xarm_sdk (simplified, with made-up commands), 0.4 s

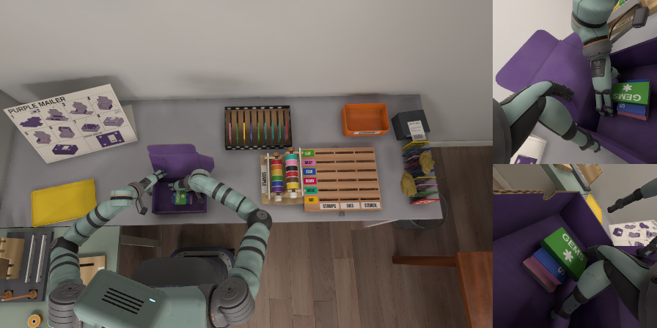R 465 2 809, 10 0 -100, 2 100 0, 81, tips 12 -15 101, 18 94 101, 3 96 101. L 465 90 913, 10 -7 -99, -81 57 -12, 81, tips 13 11 103, 18 -92 103, 3 -87 106. Base. Camera 177 -280 2206, 27 0 -96, -2 -100 -1
right.set_servo_cartesian([465.5, 2.1, 809.3, 179.9, 5.6, 178.6])
right.set_gripper_position(850)
right.move_thumb(12.2, -14.7, 101.0)
right.move_index(17.7, 94.0, 101.3)
right.move_middle(3.0, 96.4, 100.9)
left.set_servo_cartesian([464.5, 90.3, 912.8, -173.2, -0.1, -125.2])
left.set_gripper_position(850)
left.move_thumb(12.7, 10.6, 102.8)
left.move_index(18.1, -91.8, 103.0)
left.move_middle(3.2, -87.4, 105.6)
base.move(0.0, 0.0, 0.0)

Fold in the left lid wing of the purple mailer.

right.set_servo_cartesian([465.3, 0.4, 802.7, 180.6, 5.3, 178.7])
right.move_thumb(13.0, -12.8, 101.8)
right.move_index(17.3, 92.3, 102.7)
right.move_middle(3.9, 95.5, 101.9)
left.set_servo_cartesian([468.0, 89.0, 911.5, -173.9, -0.2, -125.1])
left.move_thumb(12.5, 10.1, 103.2)
left.move_index(18.1, -89.9, 103.8)
left.move_middle(3.9, -92.7, 104.6)
